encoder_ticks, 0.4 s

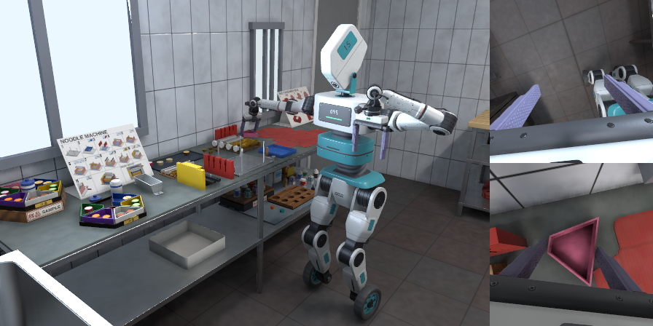R joints 116 122 -97 45 -121 69 26, -47 -917 892, -8 -41 -91, -98 19 0, 99. L joints 124 76 -90 126 117 -111 55, 300 319 1106, 0 0 -100, 0 -100 0, 128. Torso joints 372. Base. Camera 1751 1281 1626, -59 -74 -32, -78 63 0
3373,3432,943,2555,668,2831,2349,99,3456,2913,1027,3484,3383,785,2678,128,372,0,0,2048

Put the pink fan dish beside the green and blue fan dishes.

3372,3436,941,2564,667,2828,2355,94,3456,2913,1027,3484,3383,785,2678,128,372,0,0,2048
